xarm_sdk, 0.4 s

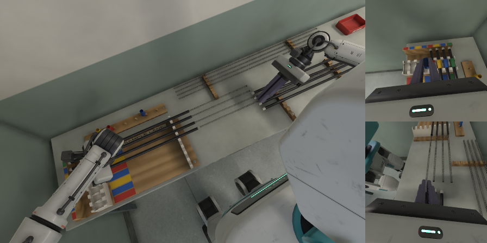R 397 -274 68, -7 72 -69, 97 -11 -21, 6. L 453 447 119, 7 66 -75, 100 -8 3, 16. Base. Camera 201 147 775, 37 -13 -92, -50 -86 -8
right.set_servo_cartesian([397.4, -273.6, 68.0, -163.2, -43.8, 72.0])
right.set_gripper_position(37)
left.set_servo_cartesian([453.0, 447.1, 118.5, 177.9, -41.2, 87.0])
left.set_gripper_position(108)
base.move(0.0, 0.0, 0.0)

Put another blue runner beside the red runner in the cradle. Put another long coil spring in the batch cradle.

right.set_servo_cartesian([397.5, -273.8, 68.3, -163.3, -43.8, 72.0])
right.set_gripper_position(0)
left.set_servo_cartesian([449.4, 452.8, 95.0, 179.6, -43.1, 83.8])
left.set_gripper_position(80)
